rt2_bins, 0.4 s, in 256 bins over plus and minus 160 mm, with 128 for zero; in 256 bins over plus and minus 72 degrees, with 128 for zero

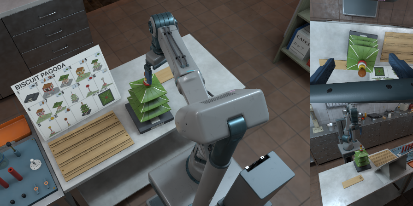R 357 33 381, 0 0 -100, -17 98 0, 110. Base. Camera -240 425 1195, 49 -30 -82, -53 -85 -1

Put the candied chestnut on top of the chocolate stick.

1 128 128 128 128 128 128 0 128 128 128
